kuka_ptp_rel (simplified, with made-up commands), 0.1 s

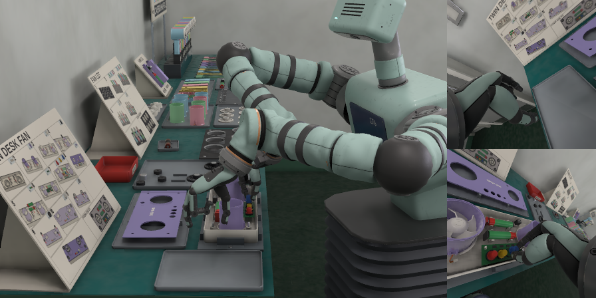R joints 120 34 -98 121 -135 125 -54, 408 -71 61, 0 0 -100, 50 -87 1, 2, tips 13 28 104, 14 47 105, 5 37 56. L joints 89 76 -64 115 90 -87 90, 569 220 132, 0 0 -100, -100 0 0, 36, tips 13 -6 104, 13 -73 105, 5 -36 62. Torso joints 152. Base. Camera 781 1331 618, -21 -93 -29, -98 22 -1

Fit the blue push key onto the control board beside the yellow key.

R: PTP_REL {A1 -0.09, A2 -0.04, A3 -0.08, A4 0.00, A5 -0.07, A6 -0.08, A7 0.09}
R: GRIP(0.0)
L: GRIP(36.2)
